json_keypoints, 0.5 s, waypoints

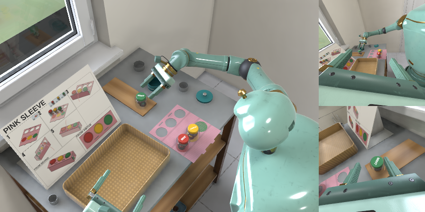R 630 -350 104, 55 62 -56, 74 -67 -1, 68. L 477 205 338, -7 -98 -17, -90 13 -41, 110. Base. Camera 243 558 1189, 22 -60 -77, -94 -34 -1
{"right": {"points": [563.9, -424.4, 170.9, 597.7, -320.6, 104.6, 662.5, -379.4, 103.4]}, "left": {"points": [485.3, 322.6, 358.2, 418.8, 213.2, 311.0, 536.0, 196.0, 364.5]}, "base": [0.0, 0.0, 0.000]}

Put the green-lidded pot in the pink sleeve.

{"right": {"points": [573.6, -427.9, 168.6, 611.5, -325.5, 102.3, 674.2, -386.6, 101.6]}, "left": {"points": [485.7, 322.6, 358.0, 419.1, 213.2, 310.8, 536.2, 196.0, 364.5]}}
